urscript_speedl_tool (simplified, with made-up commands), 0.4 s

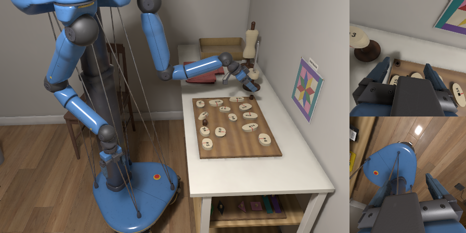R -322 992 956, 0 100 0, -70 0 -72, 94. L 405 759 1349, 71 71 4, 6 0 -100, 94. Base. Camera 1683, -1 58 81, 100 3 0

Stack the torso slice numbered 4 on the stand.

right: speedl(in_tool([0.000, 0.000, 0.000, 0.00, 0.00, 0.00]), a=5)
right: rq_move(0)
left: speedl(in_tool([-0.051, 0.283, 0.004, -0.06, -0.01, 0.05]), a=5)
left: rq_move(0)
set_base([0.000, 0.000, 0.000])
